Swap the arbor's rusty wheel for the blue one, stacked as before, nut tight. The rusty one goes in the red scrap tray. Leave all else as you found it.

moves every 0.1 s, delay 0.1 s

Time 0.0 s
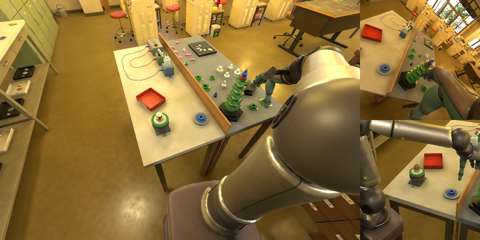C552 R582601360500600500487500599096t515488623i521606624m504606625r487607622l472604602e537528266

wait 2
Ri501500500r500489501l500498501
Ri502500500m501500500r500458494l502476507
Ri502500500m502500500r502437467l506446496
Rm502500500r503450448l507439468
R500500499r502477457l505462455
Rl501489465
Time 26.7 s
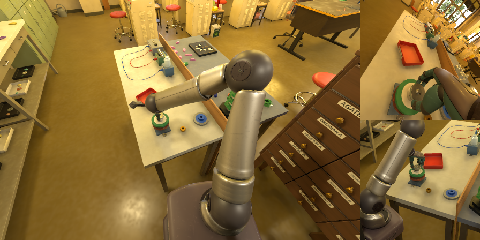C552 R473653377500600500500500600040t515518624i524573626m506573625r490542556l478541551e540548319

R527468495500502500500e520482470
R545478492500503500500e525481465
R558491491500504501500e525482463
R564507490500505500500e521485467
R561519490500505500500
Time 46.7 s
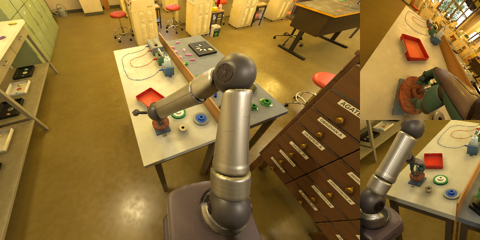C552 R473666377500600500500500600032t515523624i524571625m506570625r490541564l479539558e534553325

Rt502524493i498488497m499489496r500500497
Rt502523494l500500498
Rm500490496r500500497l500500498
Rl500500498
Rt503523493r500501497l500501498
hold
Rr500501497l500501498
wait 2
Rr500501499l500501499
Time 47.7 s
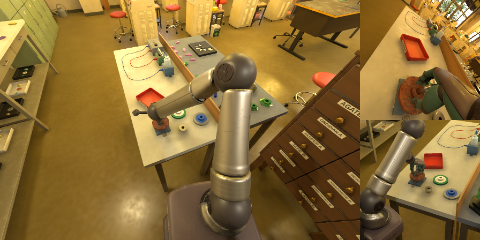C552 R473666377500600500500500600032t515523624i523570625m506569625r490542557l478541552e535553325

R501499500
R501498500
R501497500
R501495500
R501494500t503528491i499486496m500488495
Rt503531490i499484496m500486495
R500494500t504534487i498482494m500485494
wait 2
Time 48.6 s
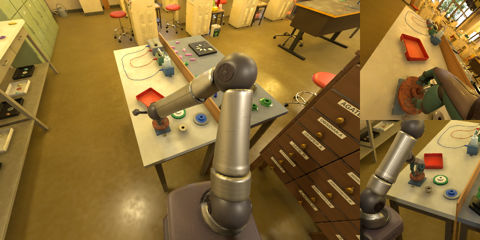C552 R473666377501600500500500600031t515523624i524570625m506569625r490543556l478542551e535553324

Ri498483495
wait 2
R500495499t505543480i497478492m499481491
R500494499t506545479i497477492m499479491
R500493500t506545478i497476491
R501493500
R501493500
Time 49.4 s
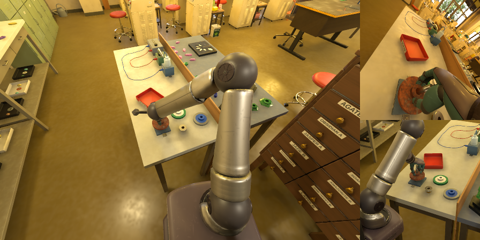C552 R473665377501600500500500600031t515524624i524570625m506569625r490543556l478542551e535552324

R500492500
R500492500
R500492500
hold
R500491500
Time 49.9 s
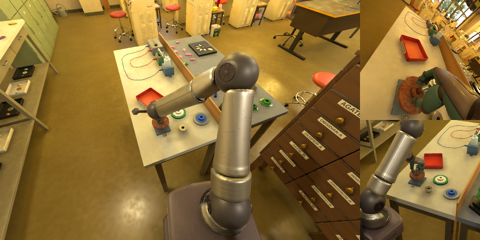C552 R473664377501600500500500600030t515524624i524570625m506569625r490543556l478542551e535552323

hold
hold
hold
R501491499
R501486499
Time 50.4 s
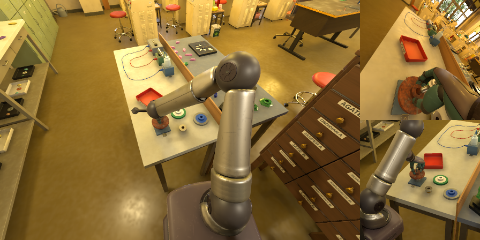C552 R473663377501600500500500600030t515524624i524570625m506569625r490543556l478542551e535551322

R501481499e507495494
R501479499e507494493
R501479499e506494493
R501479499e504493491
R501479499e504493491
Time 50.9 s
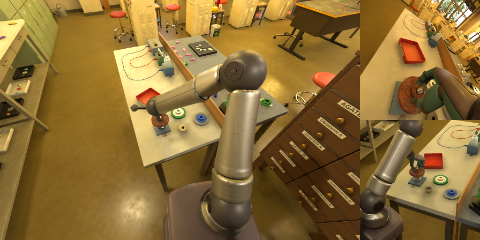C552 R473657377501600500500500600030t515524624i524570625m506569625r490543556l478542551e537549320

R501477500e504493490
R501473500e505491487
R500467500
R498457505
R495452513
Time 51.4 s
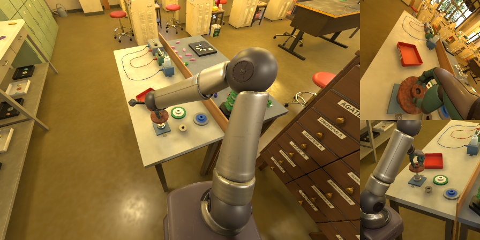C552 R473649377501600500500500600030t515524624i524570625m506569625r490543556l478542551e539545315

R489459531
R484477547e495520528
R479495559e488533542
R477502562e482538544
R477504562e477540541
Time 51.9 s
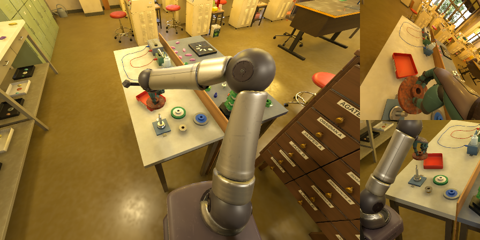C552 R467635392500600500500500600030t515524624i524570625m506569625r490543556l478542551e539549319

R476505561501500501500e473542538
R477511561e470547536
R478519559e466551533
R480529554e465554529
R482538547e465555525
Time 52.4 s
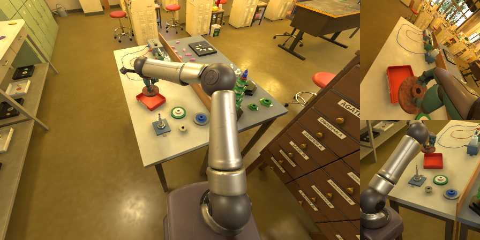C552 R457639418500600499500501600030t515524624i525570625m506569625r490543556l478542551e527567336

R487544534
R492545522
R496537511
R499527504
R500514501t507544479i496475491m500479490
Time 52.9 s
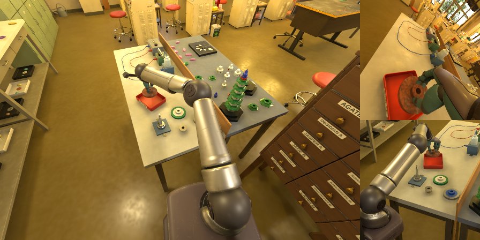C552 R452657433500600499500501600030t515524624i525570625m506569625r490543556l478542551e516587343

R501507499
hold
hold
hold
R500502499t504543480i497476491m498480491
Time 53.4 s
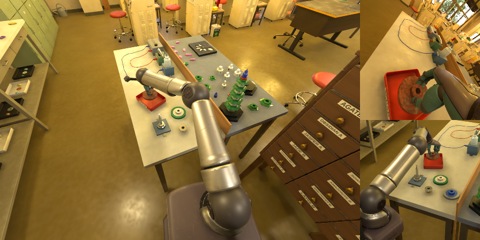C552 R451662433500600500500500600031t517524624i524570625m507569625r490543556l478542551e515589344

R499507499t504540483i497477492m498482492
R499517499t503538485i497478493m499483493
R500524499t503536485i498479493m500484493
R501526499t503535486i498480493
R501523499t502534487i498480494m500485494e498516504
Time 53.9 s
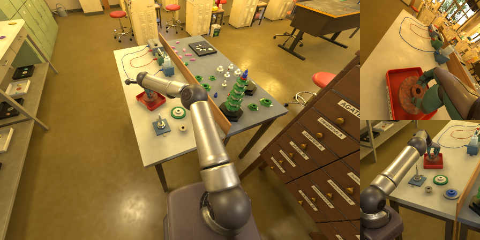C552 R451669433500600500500500600031t517524624i523570625m506568625r490543556l478542551e514591345

R501516499i498481494
R501510498t502533488m500486494
R501504499
hold
hold
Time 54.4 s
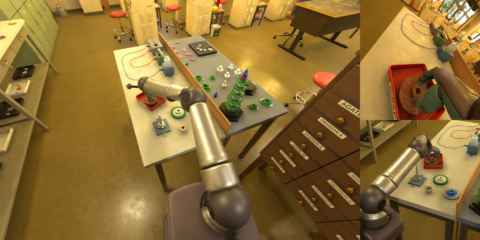C552 R451675433500600500500500600031t517523624i523570625m506568625r490543556l478542551e514595346

Rt501532488
hold
R501499499t500525492i499486496m500490496
Rt501509498i499495499m500496499
Rt501499500i500501500m500501500
